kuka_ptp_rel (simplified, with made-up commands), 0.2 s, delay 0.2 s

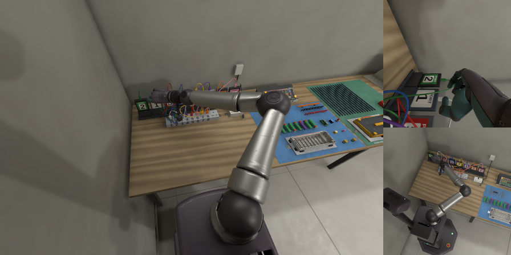R joints 37 73 72 92 -18 3 -108, 687 205 186, 76 21 -62, -5 96 26, 13, tips 18 27 107, 17 66 108, 6 44 75, -10 40 66, -22 39 60. Torso joints 687. Base. Camera 16 139 766, 60 -12 -79, -19 -98 0

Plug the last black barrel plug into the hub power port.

PTP_REL {A1 1.40, A2 -4.21, A3 -1.61, A4 3.81, A5 1.57, A6 -1.62, A7 2.08}
GRIP(13.6)
